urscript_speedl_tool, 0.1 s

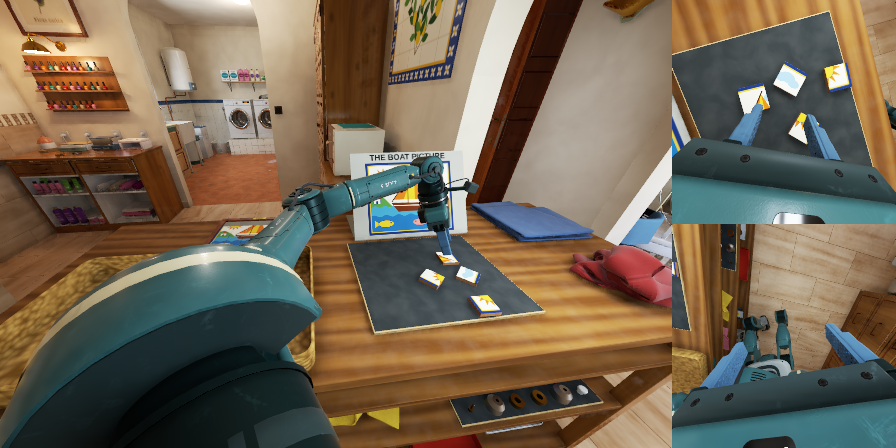R 392 44 -91, 0 100 0, 55 0 -84, 110. L 294 343 491, 39 91 -17, -39 -1 -92, 58. Base. Head 57 30. Camera 442, 0 50 87, 100 0 0

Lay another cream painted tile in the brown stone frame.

speedl(in_tool([0.000, 0.000, 0.000, 0.00, 0.00, 0.00]), a=5) # right
rq_move(0) # right
speedl(in_tool([0.122, -0.003, 0.165, -0.33, 0.06, 0.58]), a=5) # left
rq_move(120) # left
set_base([0.000, 0.000, 0.00])
set_head([0.00, 0.00])
